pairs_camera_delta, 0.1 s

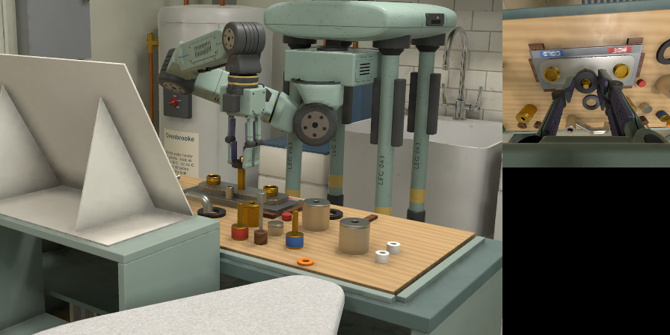R -20 -22 1472, -2 98 22, 77 15 -61, 38. Camera 412, 2 -98 -22

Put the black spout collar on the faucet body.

position x=+0 y=+5 z=+1 rotation rx=+0.0 ry=+0.2 rz=+0.0 grip=-9
